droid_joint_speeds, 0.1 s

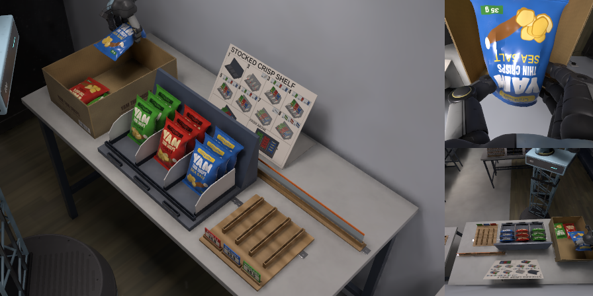R joints -65 63 -13 88 22 26 -84, 485 624 214, 8 6 -100, -57 82 1, 73, tips 0 -49 176, 30 50 178, 0 48 178, -30 48 178. Torso joints 872. Base. Camera 553 -1256 1472, 11 69 -72, 99 -16 0

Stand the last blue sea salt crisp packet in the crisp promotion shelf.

[0.34, -0.36, 0.24, 0.86, 0.04, -0.98, -0.39, 0.53, 0.000, 0.000, 0.000, 0.000, 0.000, 0.000, 0.000, 0.000, 0.000, 0.000, 0.000, 0.000, 0.020, 0.000, 0.000, 0.00]
